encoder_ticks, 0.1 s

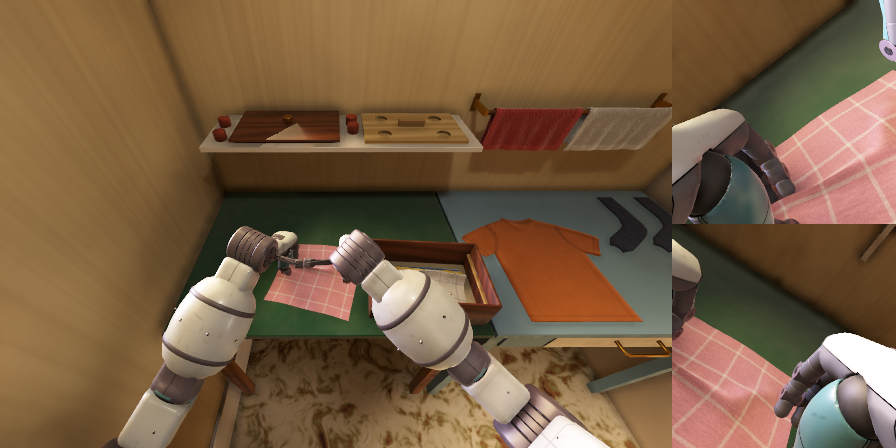R joints 42 21 -42 119 0 -96 52, 612 -36 56, 1 -1 -100, 99 -13 1, 33, tips 21 31 153, 30 84 154, 6 85 155. L joints 31 19 -19 114 12 -80 18, 655 143 22, 1 0 -100, -99 13 -1, 23, tips 22 -37 153, 30 -79 154, 6 -81 154. Torso joints 495. Base. Head 0 46. Camera 187 0 683, 70 0 -72, 0 -100 0
2521,2287,1566,3400,2051,958,2638,33,21,31,153,30,84,154,6,85,155,2405,2268,1828,3345,2180,1138,2255,23,22,-37,153,30,-79,154,6,-81,154,495,0,0,2048,2047,2568

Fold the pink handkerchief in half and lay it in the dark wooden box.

2522,2287,1566,3400,2051,958,2638,33,21,31,153,30,85,154,6,85,155,2403,2267,1828,3342,2180,1143,2255,26,22,-34,153,30,-81,155,6,-81,155,495,0,0,2048,2047,2568
